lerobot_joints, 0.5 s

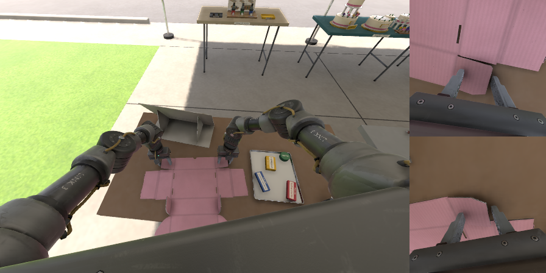R joints 66 17 -123 61 -43 8 -32, 499 -198 803, -12 14 -98, -15 -98 -12, 56. L joints 62 -3 -129 24 -50 28 -56, 550 151 802, -16 -10 -98, 14 98 -13, 56. Torso joints 929. Base. Head -10 54. Camera 123 -13 1615, 58 -10 -81, -17 -98 0
{"right_j1.pos": 66.3, "right_j2.pos": 16.6, "right_j3.pos": -122.7, "right_j4.pos": 61.0, "right_j5.pos": -43.3, "right_j6.pos": 7.6, "right_j7.pos": -31.6, "right_grip.pos": 50, "left_j1.pos": 62.2, "left_j2.pos": -3.0, "left_j3.pos": -129.2, "left_j4.pos": 24.2, "left_j5.pos": -50.2, "left_j6.pos": 28.4, "left_j7.pos": -55.7, "left_grip.pos": 51, "t1.pos": 929.0, "forward.pos": 0.0, "left.pos": 0.0, "turn_left.pos": 0.0, "pan.pos": -10.0, "tilt.pos": 54.1}

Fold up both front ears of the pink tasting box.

{"right_j1.pos": 66.0, "right_j2.pos": 26.5, "right_j3.pos": -116.0, "right_j4.pos": 70.0, "right_j5.pos": -32.9, "right_j6.pos": 13.1, "right_j7.pos": -37.0, "right_grip.pos": 46, "left_j1.pos": 64.9, "left_j2.pos": 8.2, "left_j3.pos": -115.0, "left_j4.pos": 38.8, "left_j5.pos": -47.3, "left_j6.pos": 30.6, "left_j7.pos": -60.6, "left_grip.pos": 46, "t1.pos": 929.2, "forward.pos": 0.0, "left.pos": 0.0, "turn_left.pos": 0.0, "pan.pos": -9.9, "tilt.pos": 54.0}
